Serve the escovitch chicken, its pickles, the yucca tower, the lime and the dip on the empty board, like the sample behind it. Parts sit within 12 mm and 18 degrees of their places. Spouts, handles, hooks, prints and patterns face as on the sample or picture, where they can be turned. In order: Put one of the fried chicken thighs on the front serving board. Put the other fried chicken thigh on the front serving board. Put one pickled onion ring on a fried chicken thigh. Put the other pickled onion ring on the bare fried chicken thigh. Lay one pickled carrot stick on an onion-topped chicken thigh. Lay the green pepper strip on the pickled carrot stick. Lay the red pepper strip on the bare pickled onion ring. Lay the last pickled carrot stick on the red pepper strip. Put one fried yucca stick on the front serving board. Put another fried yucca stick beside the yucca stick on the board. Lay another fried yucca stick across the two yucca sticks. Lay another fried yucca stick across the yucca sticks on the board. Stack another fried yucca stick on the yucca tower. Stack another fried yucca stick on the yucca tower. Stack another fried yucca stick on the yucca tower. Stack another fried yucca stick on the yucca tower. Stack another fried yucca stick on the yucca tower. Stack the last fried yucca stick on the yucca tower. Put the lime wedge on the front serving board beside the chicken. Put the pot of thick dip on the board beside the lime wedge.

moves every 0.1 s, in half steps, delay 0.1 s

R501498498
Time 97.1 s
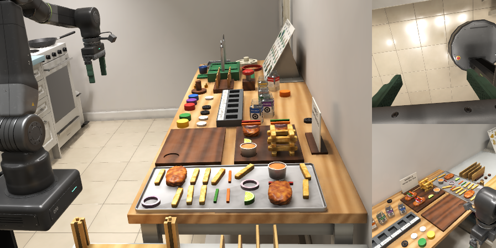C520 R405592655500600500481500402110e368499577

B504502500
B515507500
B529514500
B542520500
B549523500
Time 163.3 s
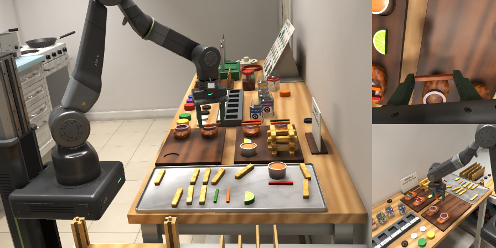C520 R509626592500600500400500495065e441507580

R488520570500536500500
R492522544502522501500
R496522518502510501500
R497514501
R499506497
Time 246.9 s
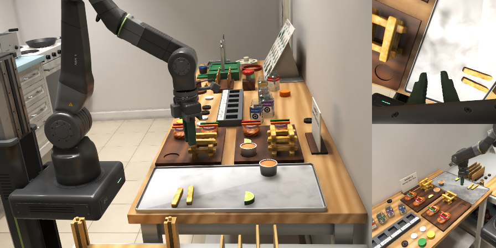C520 R491619529500600500546500411022e426500556

R466528398498422499500
R467538401498422499500
R469548408499428502500
R472560417497436501500
R480560439498446499500
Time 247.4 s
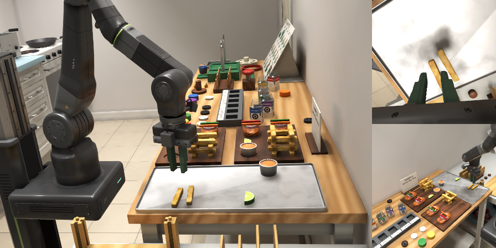C520 R482630503500600501592500460022e434504544

R490550467498460499500
R495532488498474499500
hold
R497502501
hold
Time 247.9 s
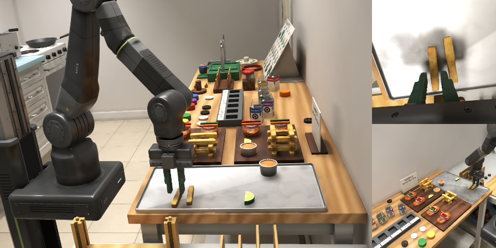C520 R481637499500600500598500480022e439506539

hold
hold
hold
R501500503
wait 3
R497508501
R497518501
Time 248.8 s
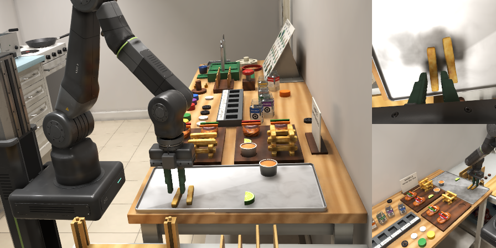C520 R481638499500600500598500479022e439507539

R497526501
R497526501
R497518501
hold
hold
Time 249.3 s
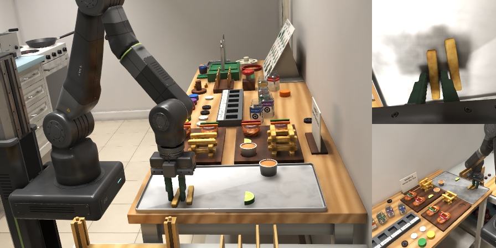C520 R481643499500600500598500479022e443509537

hold
R499498502500500500497
R499498502500500500496
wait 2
R498500499500500500497
hold
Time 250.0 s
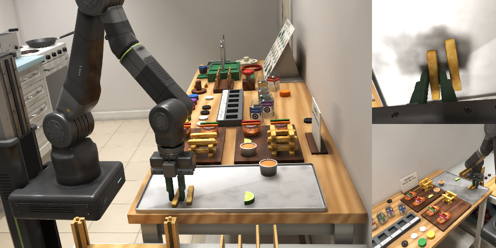C520 R481643499500600500598500479015e443509537

R499498502500500500497
R499498502
hold
hold
R497490501
R497474501
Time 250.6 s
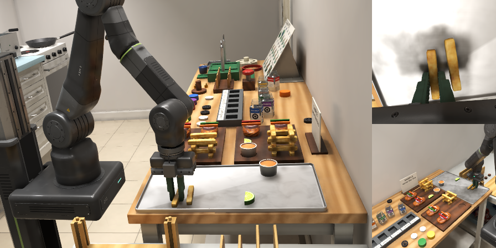C520 R481643499500600500598500479014e443509537

R502452513
R505432535500498500500
R510428560
R514438580500498500500
R518454594500496500500
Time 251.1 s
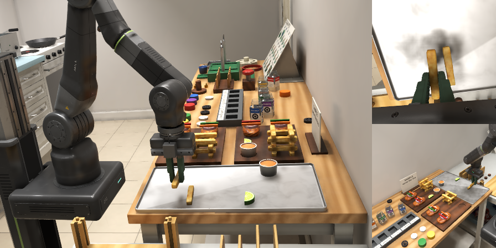C520 R483628508500600500598500480014e431502548

R520464601
R519472603502498501500
R521480604502498501500
R520486605500496500500
R520492605
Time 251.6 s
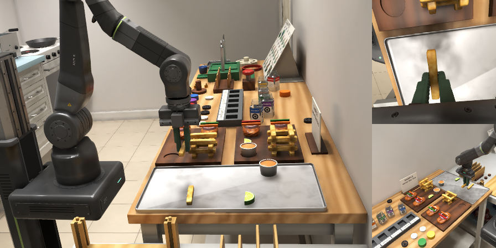C520 R488620535500600499599500483014e424499559

R520496605503498499500
R521502604503498499500
R518510592502496501500
R514520574
R510524547
